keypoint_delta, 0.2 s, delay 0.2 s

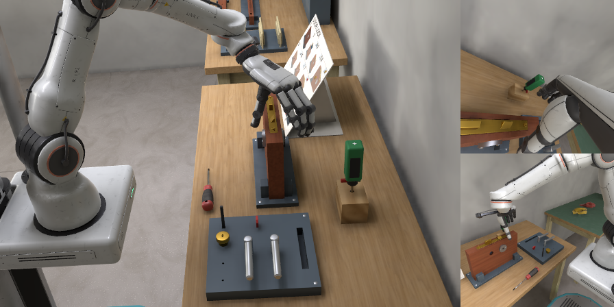R 78 781 1233, -1 97 -25, 87 -12 -47, 136, tips 22 -14 176, 29 144 178, 6 146 178, -18 140 174, -40 140 150. Base. Camera 1021, -4 57 82, 100 8 0

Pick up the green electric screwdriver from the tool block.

R502496499505498488500502514t499509500i500494500m500494500r500498499l501496502 B500500500
